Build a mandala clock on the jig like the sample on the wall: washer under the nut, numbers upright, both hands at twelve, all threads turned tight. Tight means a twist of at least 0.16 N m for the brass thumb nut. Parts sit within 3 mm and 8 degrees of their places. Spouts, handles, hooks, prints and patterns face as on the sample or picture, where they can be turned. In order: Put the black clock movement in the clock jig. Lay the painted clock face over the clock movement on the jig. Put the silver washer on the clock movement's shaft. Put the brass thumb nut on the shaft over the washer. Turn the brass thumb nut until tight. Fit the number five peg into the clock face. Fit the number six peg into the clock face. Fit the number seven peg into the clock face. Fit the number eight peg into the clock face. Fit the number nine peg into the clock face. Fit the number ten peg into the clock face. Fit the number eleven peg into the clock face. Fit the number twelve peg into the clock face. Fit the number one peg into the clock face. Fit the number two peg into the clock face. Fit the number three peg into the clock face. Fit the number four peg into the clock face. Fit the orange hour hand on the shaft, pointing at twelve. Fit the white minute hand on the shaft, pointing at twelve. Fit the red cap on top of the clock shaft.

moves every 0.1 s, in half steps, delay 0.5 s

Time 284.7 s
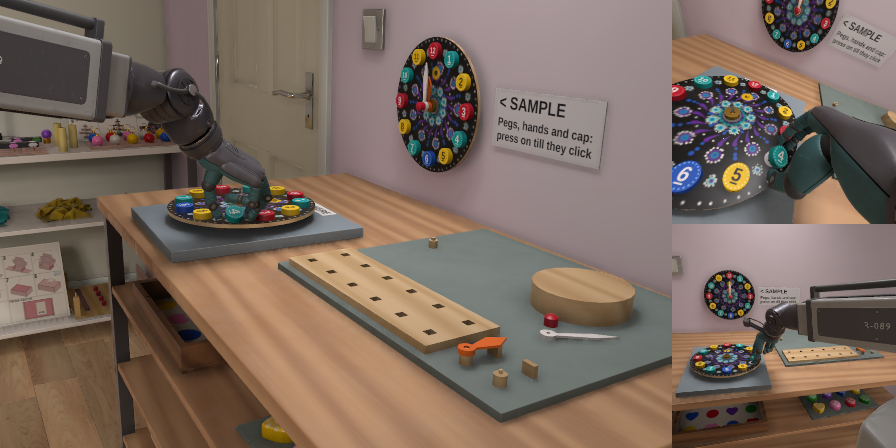C516 R460569524488595528594502534039t515521622i524574623m506574623r492532578l482532570e428517477

Rt500501499i500502500m500499499
Rt501509497i499499499m500496498r500499498l501500499
Rt502517495i499494499m500493498r500499496l501499497
Rt501514496i499494499l502499496
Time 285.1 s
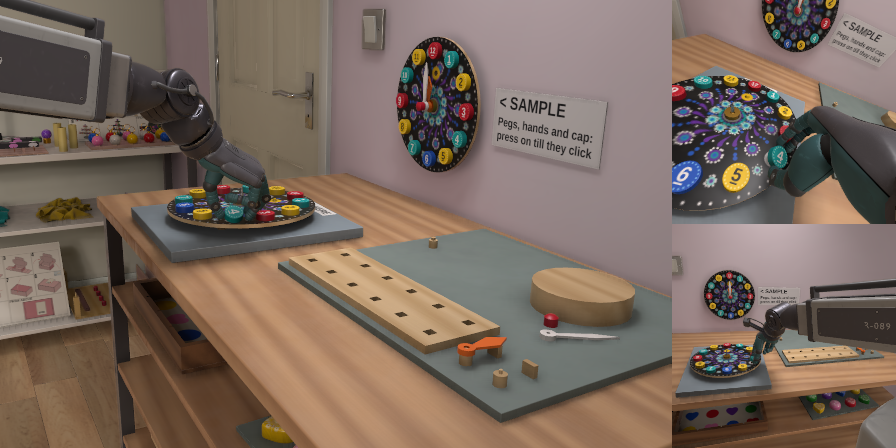C516 R460569524488595528594502534027t515525622i524568623m506566623r492532578l482532570e428517477

Rt500512497i499494499m500493498r500499496l502499496
Rt500511497r500499496l502499496
Rr500499496l501499496
Rr500499496l501499496
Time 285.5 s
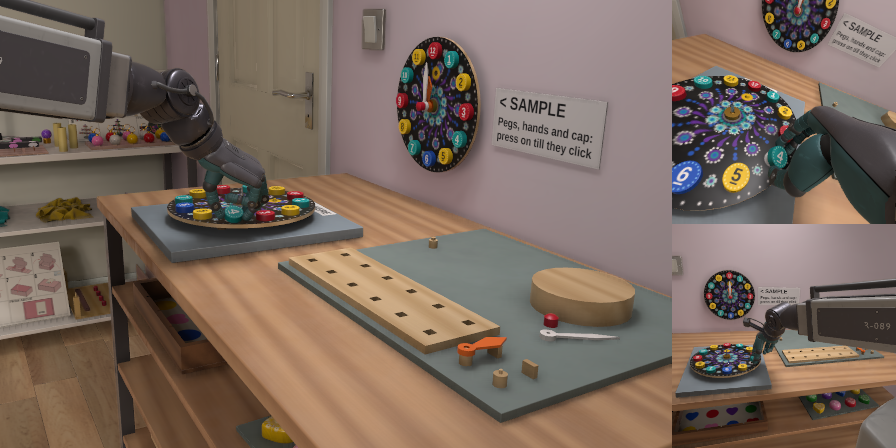C516 R460569524488595528594502534025t515527621i524568622m506565622r492531578l482532570e428517477

Rr500499496l501500497
Rr500499496l501500497
R503498499r500499496
R503496499
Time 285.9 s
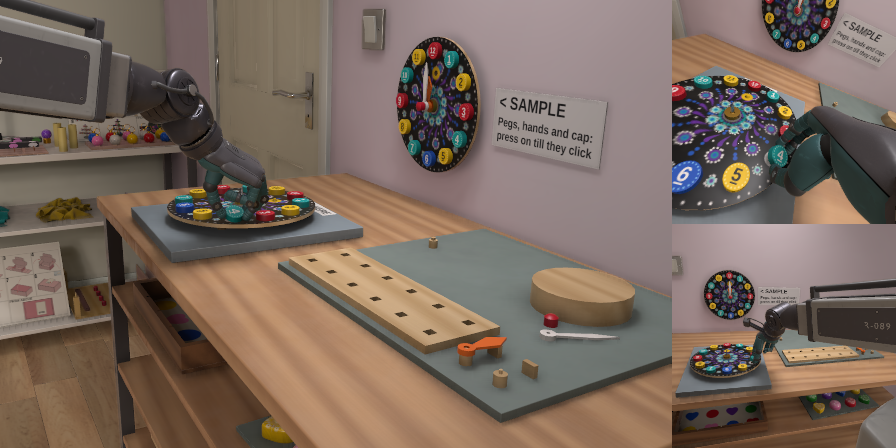C516 R460569524488595528594502534024t515528621i524567623m506565623r492530574l484530565e428517477

R502492501498498499500r500499496l500501499
R501490503494498498500
R498490504485498494500
R498494506476498490500r499500497l500501499
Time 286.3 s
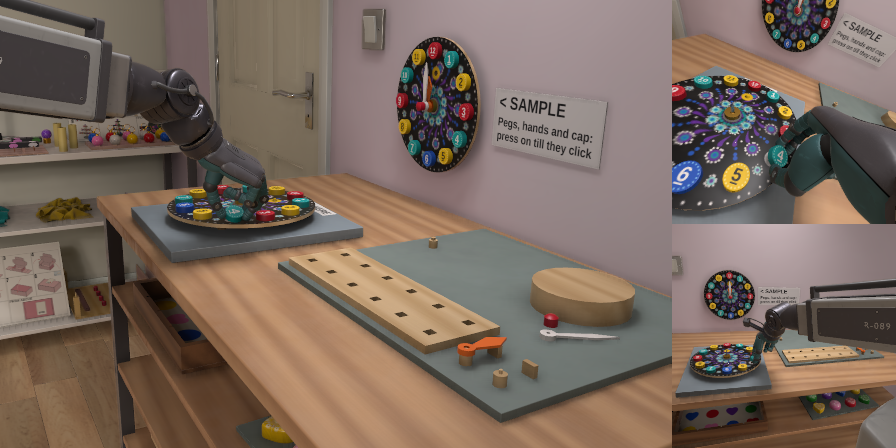C516 R460569524488595528594502534024t515528621i523567623m506565623r492529569l484530560e428517477

R498496510469498485500
R497496512465498481500
R497498512462498482500
R498500510464498483500t501512497m500493497r500501498
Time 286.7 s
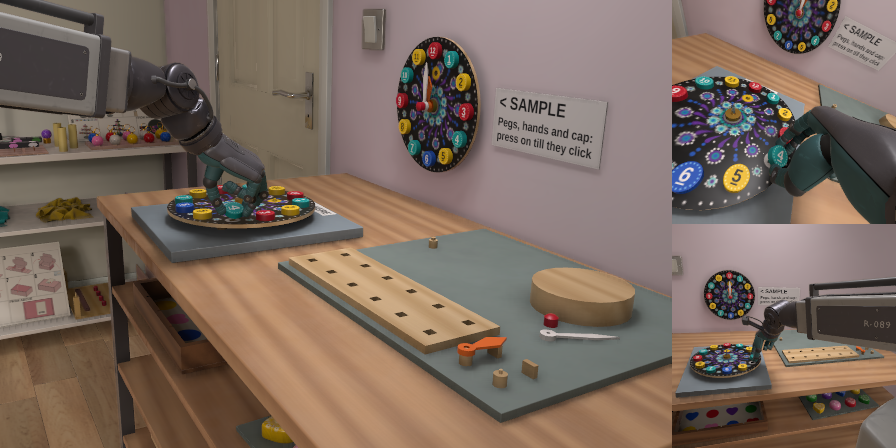C516 R460567525490597523594502535024t515528621i523567623m506565623r492528566l484530558e428515479

R499502508471498486500t501511497
R498500506480498491500
R499500502489498495500
hold
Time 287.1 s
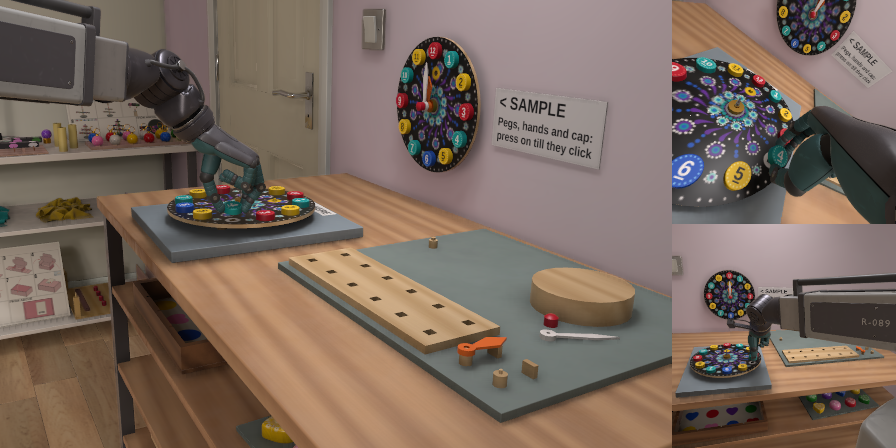C516 R459567526500600502593499536024t515528621i523567623m506565623r492528565l483531557e424514488

R503500499498500499500
hold
hold
hold
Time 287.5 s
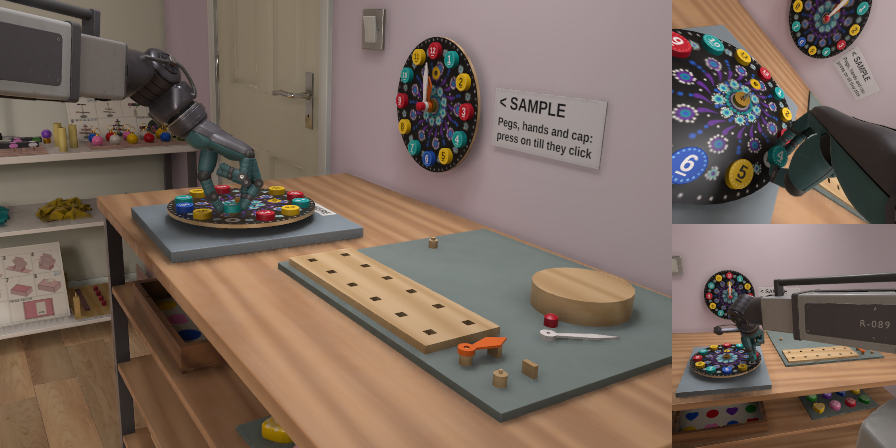C516 R459567527509598483593498538024t515527621i523567623m506565622r492529564l483531556e421514498

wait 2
R503504497507510505500
R506508496511516509500
R506508496508512506500
R503506499
hold
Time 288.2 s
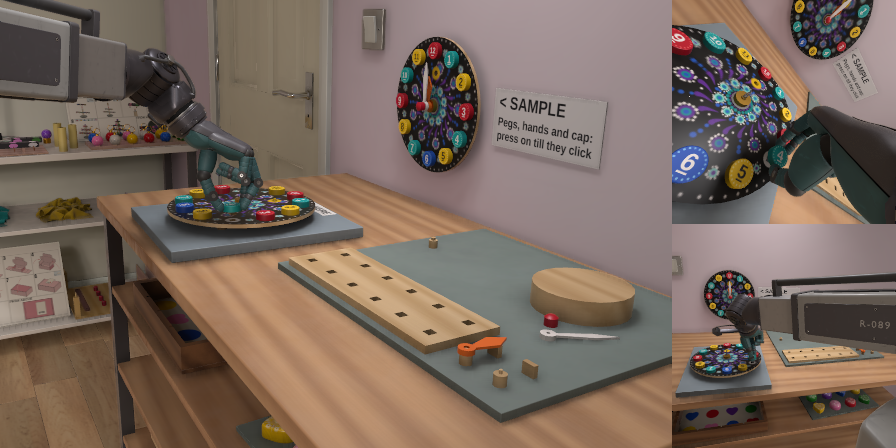C516 R459567527510598482593498538024t515527621i523567623m506565622r492529564l483531556e420514499

R503504499t501509498i500496500m500495499
R503502499t500503500i500499500m500498500r500500499
Rt500499500i500501500m500501500r500500501l499500500
Rr499500500l499500500
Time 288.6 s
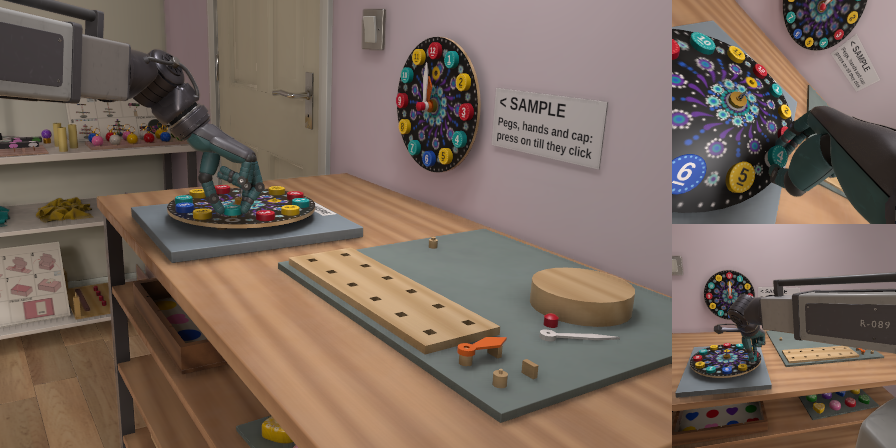C516 R459568527505599487595499530024t515527621i523567623m506565622r492529564l483531556e421515499

Rt500499499m500501499r500500499l501500500
Ri500501500m500501500r500500499l501500500
Rt500497500i500503500m500503500
Ri500503500m500503500
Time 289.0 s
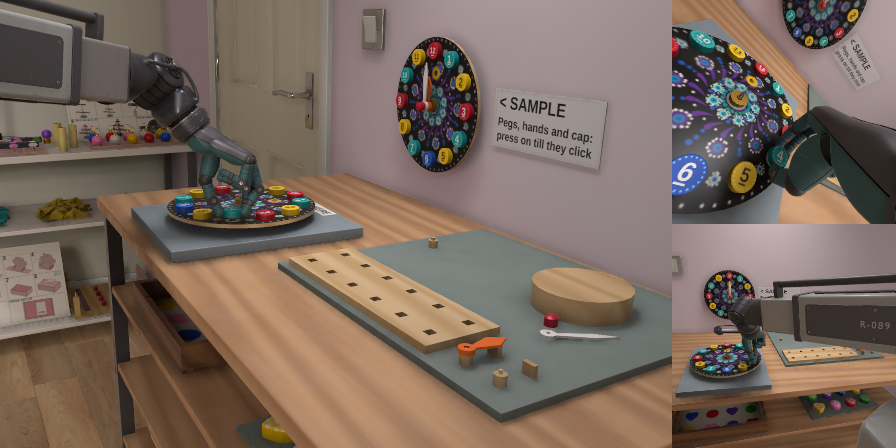C516 R459569527505599487595499530025t515526622i524567623m506565623r492529564l483531556e421515499

Rm500504500r500500503l500500502
Rm500504500r500499505l500499506
Rt500499500i500501500r499501509l500500506
R503492499t500496500i500505500m500506500r499501506l500501507
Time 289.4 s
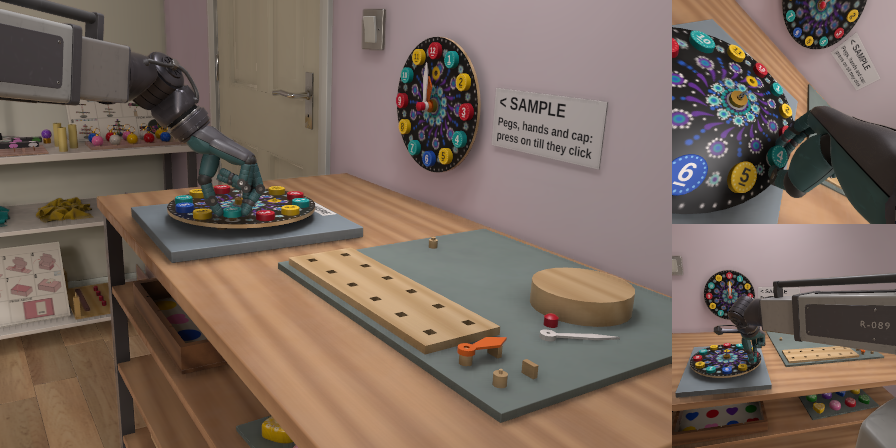C516 R459569527505599487595499530028t515525621i524569623m506567622r492529564l483531556e421515499

R503484499t500492500i500509500m500508500r500501504l500501505
R503482499t500489500i500511500m500511500r500502505l499501507
R503488499t500491500i500509500m500509500l499501504
R502494501
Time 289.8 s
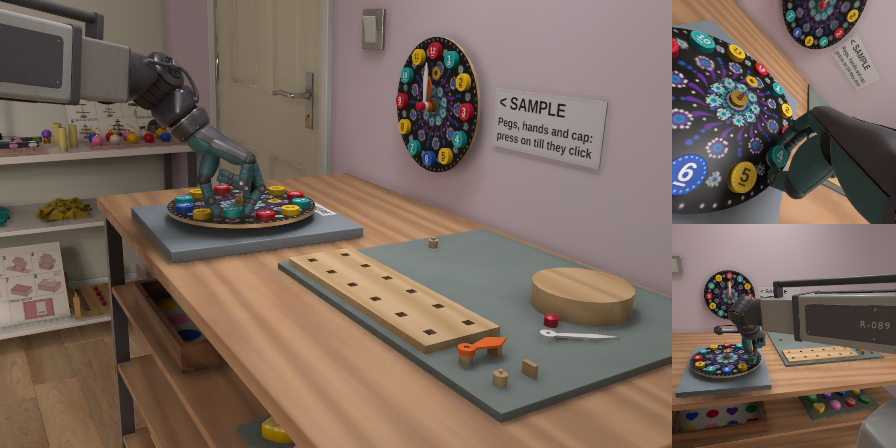C516 R459569527505599487595499530034t515523622i524571623m506571623r492528567l483531558e421515499

Rl500501503
Rr500501501
hold
R503498499500502500500
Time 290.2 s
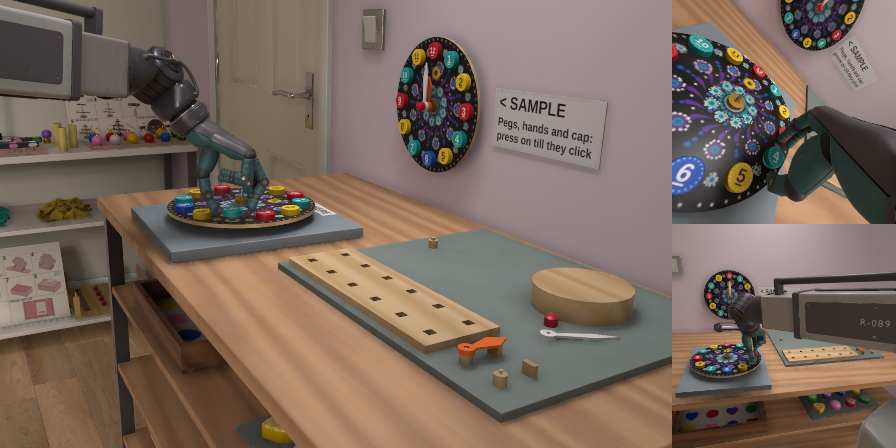C516 R459566527505599487595499530049t515516622i524580623m506580623r492529574l482531566e421513498

R499500502501514498500
R495500507502526496500
R489502511500542494500
R488502512500554489500
R485502515501562487500
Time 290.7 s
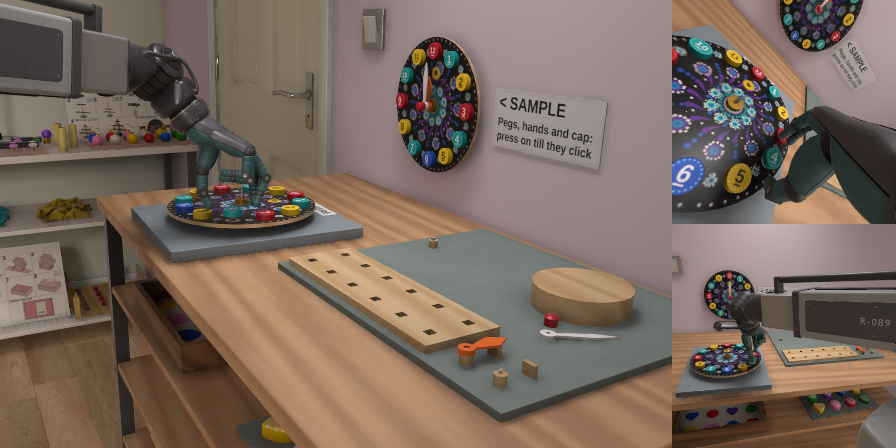C516 R459565527505599487595499530059t515511622i524585623m506585623r492532578l482533570e421513499

R485502515500562489500
R485502515500562489500
R488502514500560489500
R488502514500556489500
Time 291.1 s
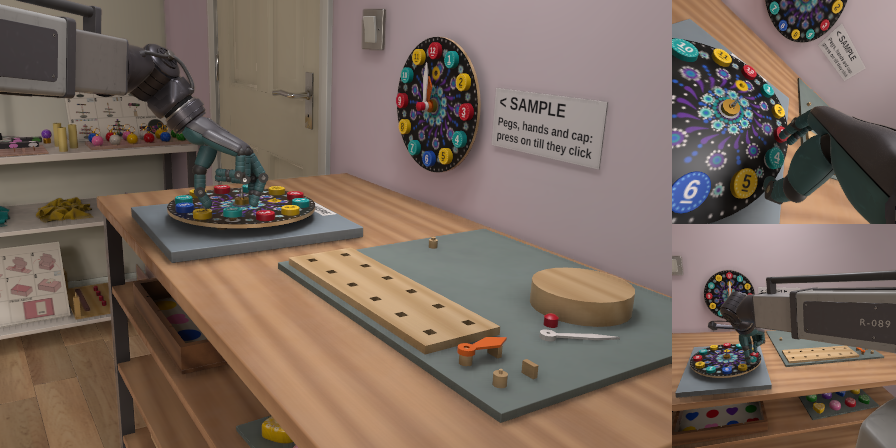C516 R457565528505599486600496507059t515511622i524585623m506585623r492532578l482533570e418514508

R491506511499546491500
R495508507500528496500
R499508502498512499500
R501508498498502499500
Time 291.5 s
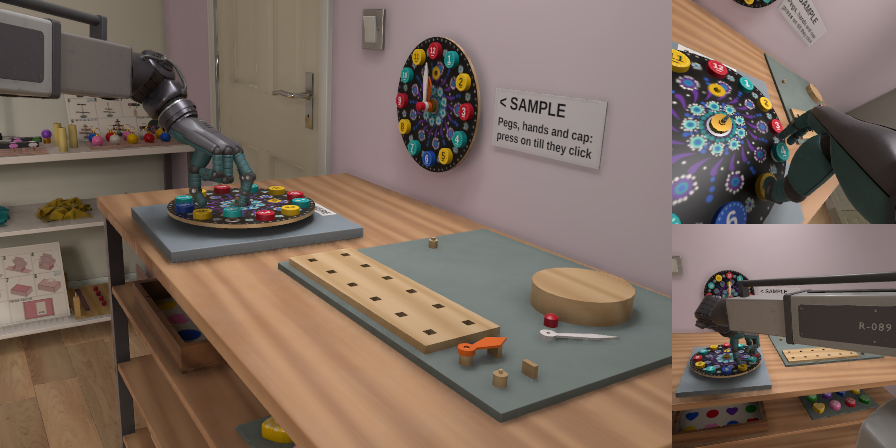C516 R454566531507599485594488468059t515511622i524585623m506585623r492532578l482533570e416516520

R503514499500500500500
R503524499509502510500
R502534501517502522500
R502534501514502519500t501498501
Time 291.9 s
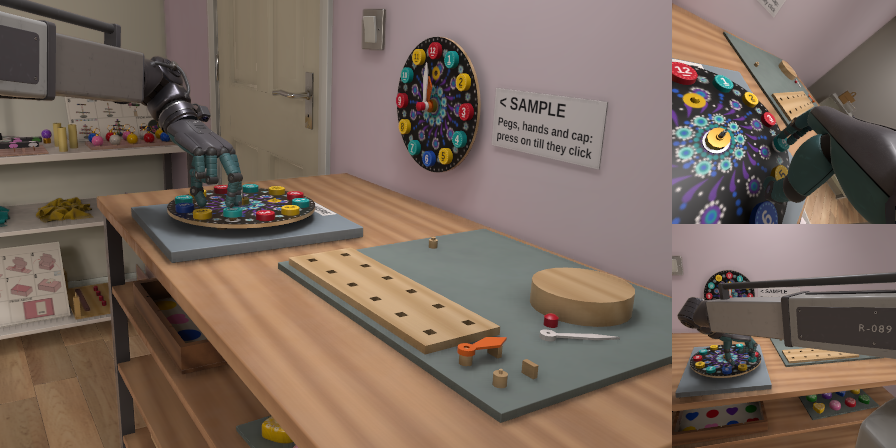C516 R452567533508598483578483440059t515511622i524585623m506585623r492532578l482533570e417519532

R499530502m500497501
R498532504t501495502m500495501
R498532506t501493502i500496501
Rt502492502i500495501m501493501
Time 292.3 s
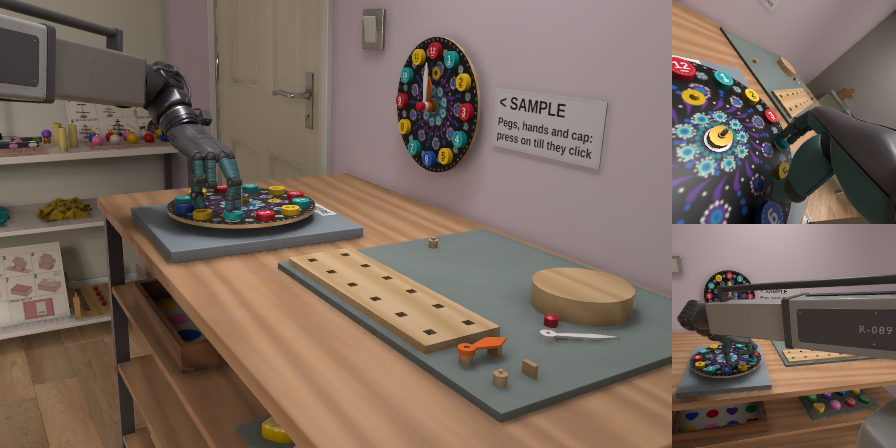C516 R451569533506599484577485438060t514512621i524586623m506587623r492532578l482533570e418520532

R497532503t502490502i500494501m501492501
Rt503489501i501494500m501491501
Rt503488501i501493501
R498532504t503487500i501493500m501490500
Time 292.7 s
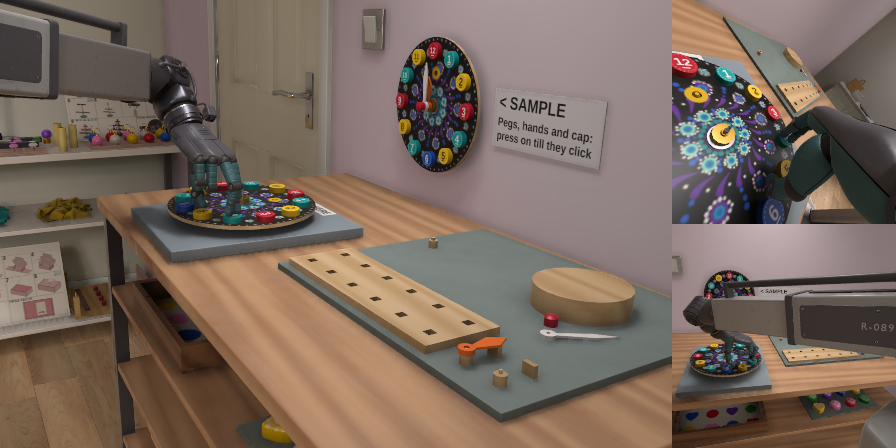C516 R451569534501599489577493436059t514515621i523588622m506589622r492532578l482533570e420519531

R498530504504498506500t503487500i500492500m501490500
R502520501498496499500t503486500m501489500
R503506499492496492500
R503494499492498492500t502490500i500494500m501490500
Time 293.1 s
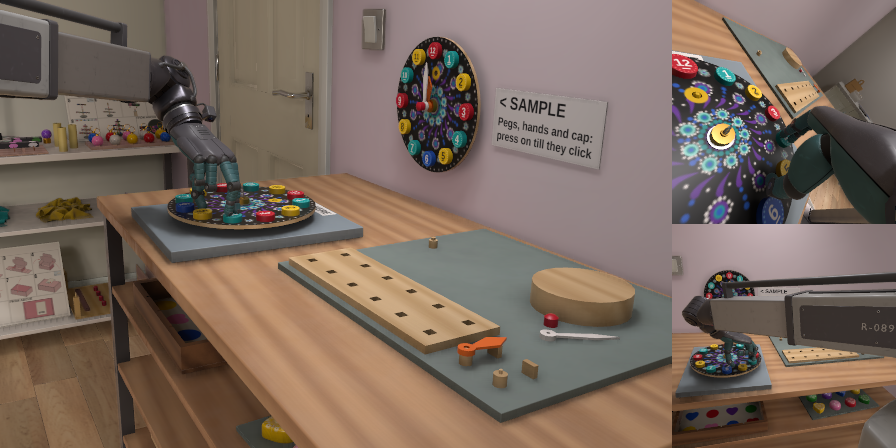C516 R451569534501599489577492436059t514515622i524588623m506589623r492532578l482533570e420519531

R501484498495498496500i500499500m500499500
R503476497504500500500t501495500i500504500m499505500
R504474495511500505500t499506500i500505500m499507500
R506482496510500506500t498509500m500506500
